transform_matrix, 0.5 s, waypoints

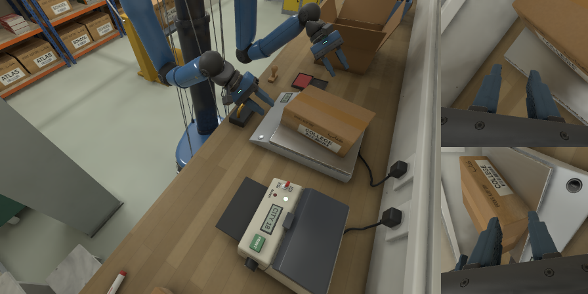R 515 152 149, 41 70 -59, -13 -59 -80, 36. L 432 459 177, 75 31 -58, -12 -79 -60, 35. Camera 994 -86 620, -60 9 -80, 22 97 -5
right matrix: 0.904 -0.129 0.407 0.515 -0.399 -0.591 0.701 0.152 0.150 -0.796 -0.586 0.149; gripper: 0.036
left matrix: 0.644 -0.125 0.754 0.432 -0.521 -0.794 0.314 0.459 0.560 -0.595 -0.577 0.177; gripper: 0.035

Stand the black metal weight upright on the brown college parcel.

right matrix: 0.849 -0.387 0.360 0.412 -0.517 -0.463 0.720 0.089 -0.112 -0.797 -0.593 0.130; gripper: 0.034
left matrix: 0.666 -0.089 0.740 0.434 -0.491 -0.799 0.346 0.494 0.561 -0.594 -0.577 0.200
